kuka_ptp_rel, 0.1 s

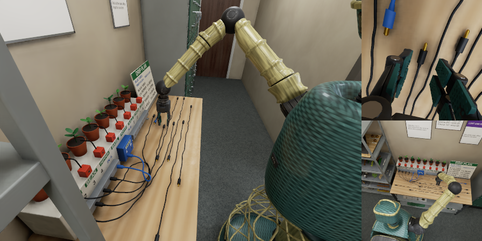R joints 137 30 11 104 -46 -43 108, 729 -360 53, 0 0 -100, -99 -10 0, 41. Torso joints 563. Base. Camera 488 494 652, 13 -82 -55, -98 -17 3

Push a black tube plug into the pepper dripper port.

PTP_REL {A1 -0.80, A2 -0.17, A3 0.15, A4 -0.20, A5 -0.20, A6 0.47, A7 0.28}
GRIP(20.4)
